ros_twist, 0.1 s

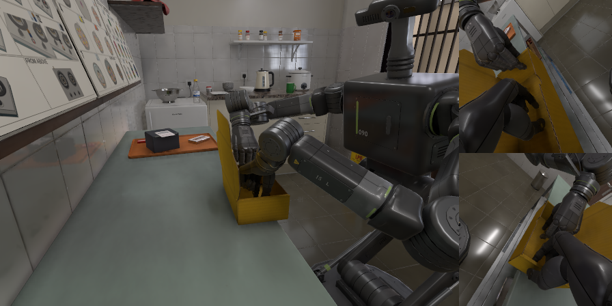R 469 -99 866, 0 -2 -100, 13 99 -2, 2, tips 16 35 124, 16 58 125, 7 45 63, -10 43 56, -22 42 51. L 494 28 836, 7 -1 -100, 3 100 -1, 11, tips 15 -29 124, 16 -66 125, 7 -44 72, -10 -41 65, -21 -39 59. Base. Camera 745 562 1169, -29 -90 -33, -95 31 -1

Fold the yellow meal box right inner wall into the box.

right_twist: {linear: {x: 0.002, y: -0.001, z: -0.010}, angular: {x: -0.12, y: 0.03, z: 0.00}}
right_gripper: {position: 0.000}
right_thumb: {thumb_x: 0.000, thumb_y: 0.000, thumb_z: 0.000}
right_index: {index_x: 0.000, index_y: 0.012, index_z: 0.006}
right_middle: {middle_x: 0.000, middle_y: 0.000, middle_z: 0.000}
right_ring: {ring_x: 0.000, ring_y: 0.000, ring_z: 0.000}
right_little: {little_x: 0.000, little_y: 0.000, little_z: 0.000}
left_twist: {linear: {x: 0.000, y: 0.000, z: 0.000}, angular: {x: 0.00, y: 0.00, z: 0.00}}
left_gripper: {position: 0.016}
left_thumb: {thumb_x: 0.000, thumb_y: 0.000, thumb_z: 0.000}
left_index: {index_x: 0.000, index_y: 0.000, index_z: 0.000}
left_middle: {middle_x: 0.000, middle_y: 0.000, middle_z: 0.000}
left_ring: {ring_x: 0.000, ring_y: 0.000, ring_z: 0.000}
left_little: {little_x: 0.000, little_y: 0.000, little_z: 0.000}
cmd_vel: {linear: {x: 0.000, y: 0.000}, angular: {z: 0.00}}
